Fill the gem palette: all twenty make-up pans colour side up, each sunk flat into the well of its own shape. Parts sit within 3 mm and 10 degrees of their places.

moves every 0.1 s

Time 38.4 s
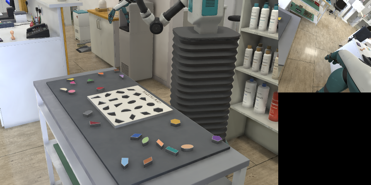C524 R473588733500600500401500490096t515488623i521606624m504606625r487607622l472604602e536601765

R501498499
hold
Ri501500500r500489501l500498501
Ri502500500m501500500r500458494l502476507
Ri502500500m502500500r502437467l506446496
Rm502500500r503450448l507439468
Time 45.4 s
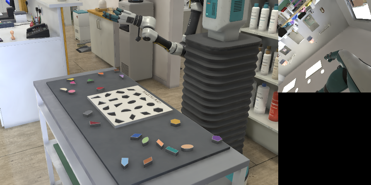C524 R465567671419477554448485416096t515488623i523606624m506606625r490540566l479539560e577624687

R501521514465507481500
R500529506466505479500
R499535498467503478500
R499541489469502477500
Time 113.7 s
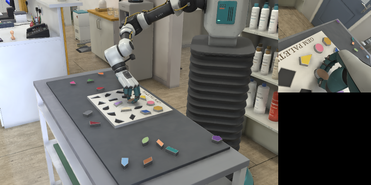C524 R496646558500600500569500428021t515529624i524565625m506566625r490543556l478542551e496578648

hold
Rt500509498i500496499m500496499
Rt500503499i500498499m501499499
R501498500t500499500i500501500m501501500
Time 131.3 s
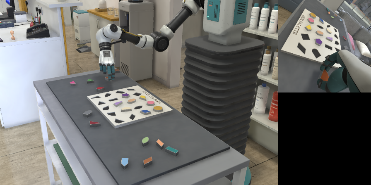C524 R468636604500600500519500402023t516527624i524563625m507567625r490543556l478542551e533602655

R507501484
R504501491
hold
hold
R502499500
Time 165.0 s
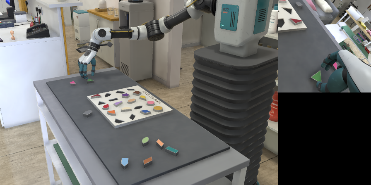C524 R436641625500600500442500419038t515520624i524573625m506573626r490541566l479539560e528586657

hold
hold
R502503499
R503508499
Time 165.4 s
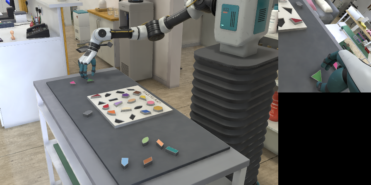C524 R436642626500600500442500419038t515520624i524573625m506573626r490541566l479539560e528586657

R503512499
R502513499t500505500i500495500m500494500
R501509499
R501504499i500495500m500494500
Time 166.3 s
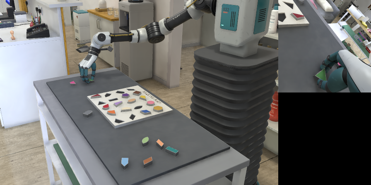C524 R436648626500600500442500419023t515527624i524566625m506565626r490541566l479539559e528589654

Rt501513496i499494498m499493497l501500497
Rr500500497
R502496499t501513497i499492498m500493498r500500497l501501498
R502492499l500500498
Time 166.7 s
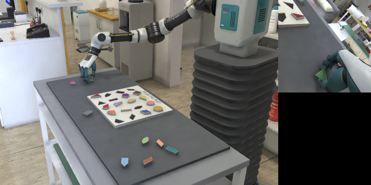C524 R437648625500600500442500419020t515529624i524565625m506563625r490541562l479540556e528589654

R501488499r500500497l500500498
R501484500r500500497l500500498
R503482497t501511497i499494498m500495498l500501498
R505483491500499500500t500509498i499495499r500501497l500501498
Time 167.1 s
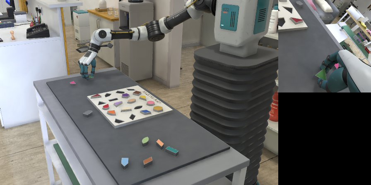C524 R437642625500600500442500419020t515528624i524565625m506563625r491540559l479540553e528587656

R508485481t500508498i499496499m500496498l500501498
R511488471500499500500t500507498
R515491459500499500500t500506499m500497499r499501499l500501499
R519492448500498500500
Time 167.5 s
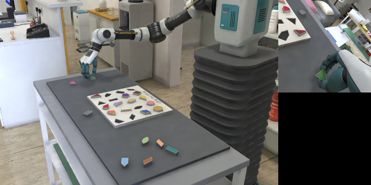C524 R441638612500600500443500418021t515527624i524565625m506563625r490542557l478541552e530589656

R521493442t501508498r499501499
R521493439500498500500r500501499
R522493439500498500500
R521493440500498500500
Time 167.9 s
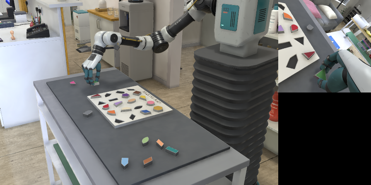C524 R449636588500600500445500416021t515528624i524565625m506563625r490543556l478542551e532599644

R521495440499498500500
R521496439499498500500
R520498444500498500500m500496498
R519499450
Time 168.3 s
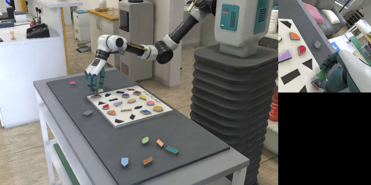C524 R457636564500600500447500415021t515528624i524565625m506563625r490543556l478542551e536608623

R515502462500499500500i499495499
R511505472500499500500t500509498m500496499
R506507484t500510498i498494499
R503509493
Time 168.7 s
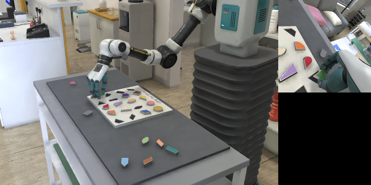C524 R460638554500600500448500414021t515528624i524565626m506563625r490543556l478542551e539610611

R502507499t501509498
Rt501507498i499495498
Rt500505499i499496499m500497499
Rt500504499i499497499m500498499r500500501
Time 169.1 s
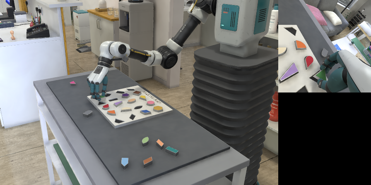C524 R460640554500600500448500414021t515527624i524565626m506563625r490543556l478542551e540611610

Rt500505499r500500502l500499501
R501499500t500506499
R501502500500499501500
R501505500t500507498i499496498
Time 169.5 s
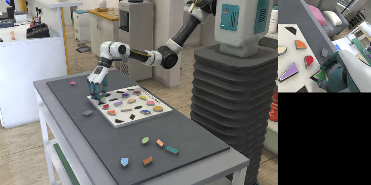C524 R460641554500600500449500414021t515527624i523565626m506563625r490543558l478541552e540611610

R502508500t500508498i499495498m500496499r500500499
R502508500l501501500
R502507500t501511498i499493499m500495499l501501499
R501504500t501513497i499492499m500494498r500500499
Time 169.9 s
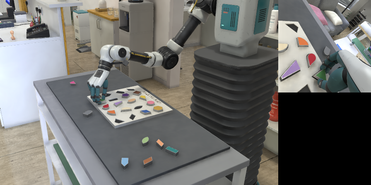C524 R460645554500600500449500414020t515528624i524565625m506563626r490543557l479542552e541612611

R501503500l500500499
Rt500510497i499494498m500495498
R501500499t501507498i499496498m500496498
Rt501500500i500499500m500499500r500500501l500500501
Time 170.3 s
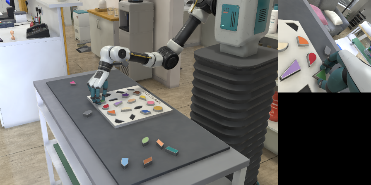C524 R460646554500600500449500414021t515527624i524564625m506562625r490542557l478541551e541612611

Rt501502500i500499500r500499503l501499503
Rt501506499i499497499m500497499r500499504l501499504
Rt500508498i499496499r500499502l501499502
R502499500t500504499i500498499m500498499r500500499l500500499
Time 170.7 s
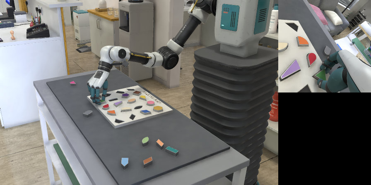C524 R460646554500600500449500414021t515527624i524564625m506562626r490541560l479540554e541612610

Rt500499500i500500501m500501500
R502497500t500497500i500502500m500503500
Rt500495500i500505500m500505500l500501499
R501493500t500496500
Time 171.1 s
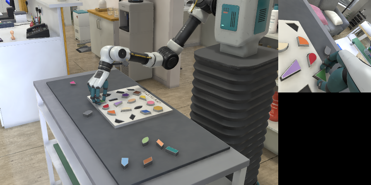C524 R460645554500600500449500414028t515523624i524568626m506566626r490542558l478541553e541612611

R501488500t500499500
R498483495i500502500m500503500l500500501
R494483486r500499503l500500502
R487486470t500490500i500511500m500512500r500498503l501498505
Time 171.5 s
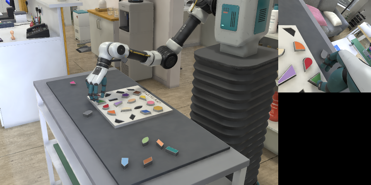C524 R458640551500600500449500414032t515523624i524571626m506570626r490541560l478541554e539610608

R479490453500501500500t500490500r500498504
R477493448m501508500r500499503l500500503
R481497456500501500500i499502500l500500502
R489502473r500500502l500500502
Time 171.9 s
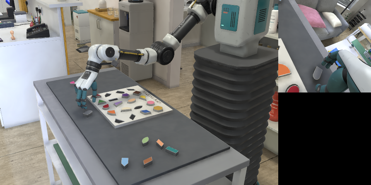C524 R450639532501600500448500414051t515513624i524580626m506580626r490539564l478540558e532599589

R496506489500501501500
R500507499r500500502
Rr500501501
hold
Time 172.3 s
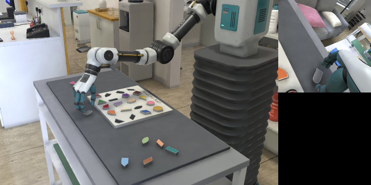C524 R449641531500600500448500415052t515513624i523580626m507580626r490540566l479540559e532597586

hold
R502504499
R503509500
R503513500
R502512500t500505500i500495500m500494500
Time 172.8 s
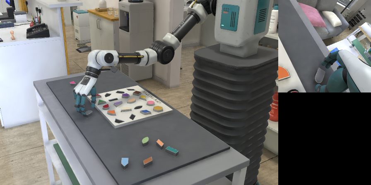C524 R449645531500600500448500415052t515513624i523580626m507580626r490540566l479540559e532597586

R502508500
R501504500t500505500i500495500m500494500
Rt500504500i500494500m500495500
R501500500t500504500
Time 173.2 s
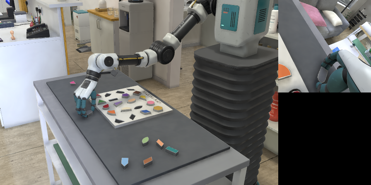C524 R449648531500600500448500415040t515518624i523574626m507573626r490540566l479540559e532597586

Rt500504500
Ri500498499m500498499
Rt501509499i500496499m500495498r500500498l500500498
Rt501514497i499493498m499493497r500500497
Rl501500497
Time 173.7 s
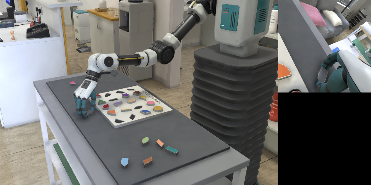C524 R449648531500600500448500415036t515520624i523571625m506571625r490540563l478540558e532597586

R502498500t501515497i499492499m500492498r500500497
R502497500r500500497l501501498
R502494500l500500498
R501490500t501514497r500500497l500500498
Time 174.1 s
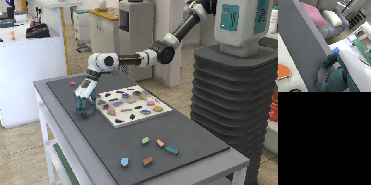C524 R450647531500600500448500415035t515520624i523571626m507571625r491540560l479540555e533597586

R501486500
R502483501t501512498i500494499m499494499r500501497l500501498
R505483505500504500500t501511499l500501498
R508484512500508500500r499501498l500501498
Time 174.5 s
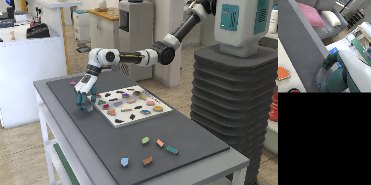C524 R450642532500600500445500417036t515519625i524571626m506570626r491541557l479541552e533598587

R514487522500515500500t500510499i499495499m500495499r499501499
R519489532500521500500t500508499i499496499m500496499l500501499
R526492543500528500500t500506499i500497499m500497499r500502500
R531492551500534500500t500505499i500498499m500498499r500501501l500500501
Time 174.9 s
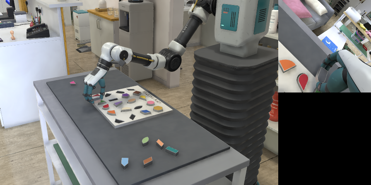C524 R458638546499600500421499438036t515519625i524571625m506571626r490542557l478542551e543610596

R533493555500537500500t500504499r500500503l501499502
R533494556501538499500t500506499l501499503
R533495556501538499500t501511498i500496499m500495498l501499501
R532495555501537499500t501515497i499494499m500493498r500500499l500500499
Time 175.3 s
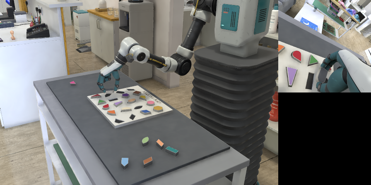C524 R471636569500600499401500486036t515519624i524571625m507571625r490542559l479541554e557620608

R529497550501533500500t501516497i499493499r500501498
R524499542501528500500r500501498l500501498
R519503530501521499500r500501498
R513506521501514499500t501514498
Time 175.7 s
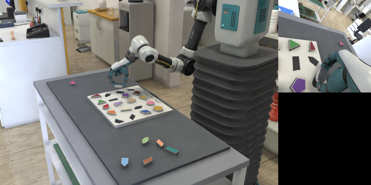C524 R480637584500600500402500521035t515520624i523571625m507571625r490543557l478542552e566623616

R507509511501507499500
R502509503501503500500t501512498
R501506499t501511498i500494499m499494498
R501502499t501510498i500495499
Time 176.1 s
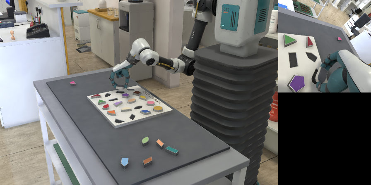C524 R481640586500600500403500526036t515520624i524571625m506571625r490543556l478542551e568624618

Rt501509498m500495498
Ri499496499m500496499
Rt501511498i499495499m500495499
Rt501514498i499494499m500494499
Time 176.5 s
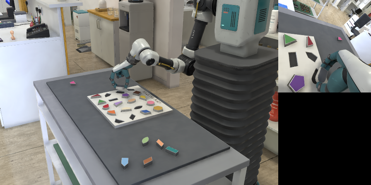C524 R481640586500600501403500525036t515519624i523571625m507571625r490543556l478542551e568624618

Rt501515497i499493499m500493498
R500499499
Rt501513498
Rt501512498i500494499m499494498
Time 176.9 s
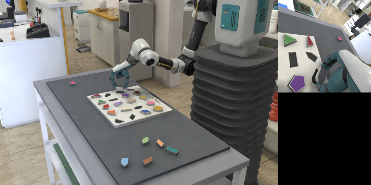C524 R481640586500600501403500525036t515520624i523571626m507571626r490543556l478542551e568624618

R501498499t501511498
Rt501511498i500495499
Rt501510499m500495499
R501500499
R500504499499502500500
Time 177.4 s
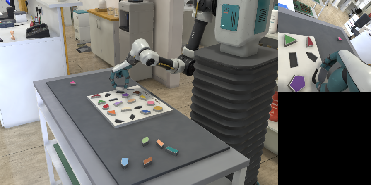C524 R481640586500600501403500525036t515519624i524571626m506571626r490543556l478542551e568624618

R500507500t500509498i499496499
R500509500t500508499m500496499
R501509500t500507499i500497500m500497499
R501507499t501509499m500496499
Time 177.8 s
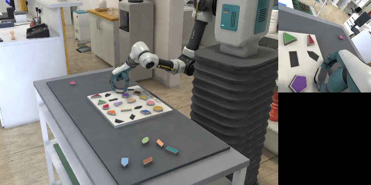C524 R481644586500600500404500527036t515519624i523571626m507571626r490543556l478542551e569624618

R501504499t501510498i500496499
R501502500t501509499
R501501500t500507499
Rt501508499r500500501l500500501
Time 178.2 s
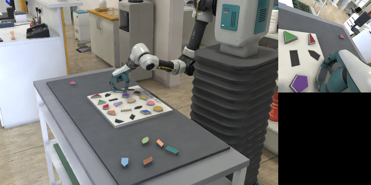C524 R481646586500600500404500527036t515519624i524571625m507571626r490543556l478542551e570624618

Rt501510498
Rt501511498i499496499r499500500l501500500
Rm500495499l500500499
Rt501509499m500496499r500500499
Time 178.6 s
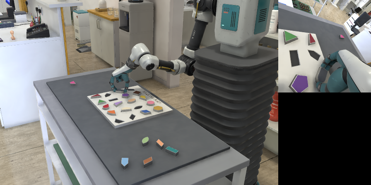C524 R481646586500600500404500527036t515519624i523571625m507570626r490543557l478542552e570624618

Rt500503500i500499500m500499500l500500501
R501499499t500499500i500501500m500501500r501500501l500500501
R501498499t500497500i500503500m500504500r500500501
R501496500t500496500i500505500m500505500
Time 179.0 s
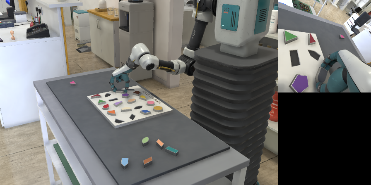C524 R481646586500600500404500527039t515517624i523572625m507572625r490543557l478542552e570624618

R501491500
R500486500t500499500i500503500m500504500r500500502l501499502
R495484502t500501500l501499503
R488484505500498500500t500507500i500496500m499496500r500498508l501498507
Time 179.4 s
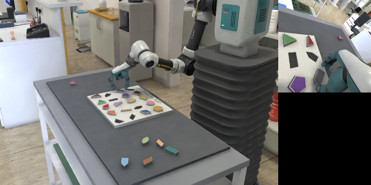C524 R480642586500600500404500527046t515515624i523577625m507577625r490543559l478541554e568624618

R478487510501496500500t500506500i500498500m499497500
R468490515501493500500t500505500i500496500m500496500
R457493520500491500500t500504499m500498499
R448493524499490501500t501509498i500495499m500495498r500500498l500500498
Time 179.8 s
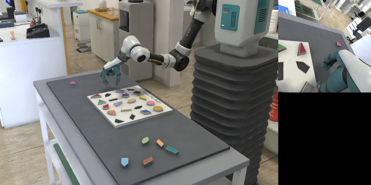C524 R468638592501600500402501519036t515522624i523572625m506573625r490541566l479539560e555619628

R444493526500490501500t500502500i500499500m500498500r500499500l501500500
R444493526500490501500t500498501m500500501r500500501
R444494526500489500500m500502501l500500501
R444495527500489501500
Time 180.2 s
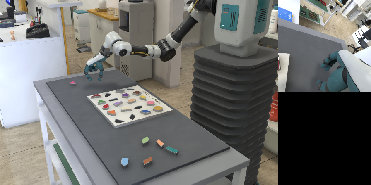C524 R445636603501600500400501504033t515523624i523571625m506571625r490540566l479539560e539608638

R443497527500489501500
R445499526500489501500
R451501523500491501500
R461503518500493501500
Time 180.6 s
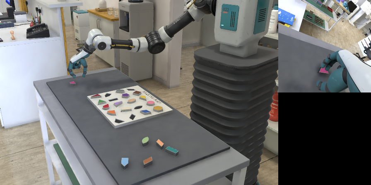C524 R423636613501600500401501490034t515522625i523571625m506572625r490540566l478539560e525596633

R473505512500494501500
R484506507
R493508503
R499508500500499501500
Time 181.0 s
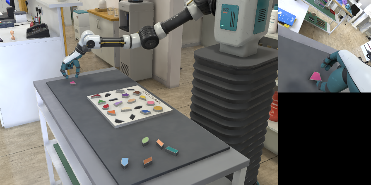C524 R414640618501600500401501485034t515522625i523571625m506572625r490540566l478539560e518589626

R502505499
hold
hold
hold
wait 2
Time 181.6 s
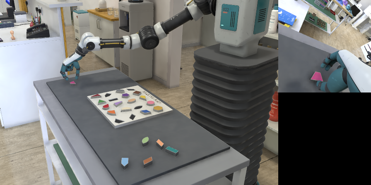C524 R414641617500600500401500484034t515522625i523571625m506572625r490540566l479539560e518589626

R503497500
hold
R503497501
hold
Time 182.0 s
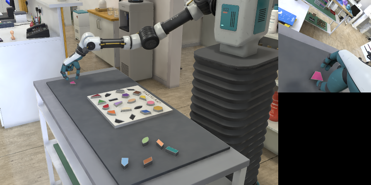C524 R414641617500600500401500484034t515522625i523571625m506572625r490540566l479539560e519589626

hold
hold
R502503499
R502508499
R503512499
